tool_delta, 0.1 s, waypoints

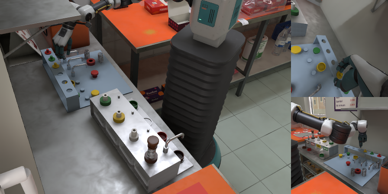R -348 863 1255, -4 100 8, -47 5 -88, 24, tips 16 28 123, 23 67 125, 6 67 125, -10 40 65, -21 39 59. Base. Camera 1834, 5 67 74, 100 -7 0

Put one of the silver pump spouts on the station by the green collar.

R486497501498498480509t499494501i501504501m500503501r500500500l500500501 B500499500
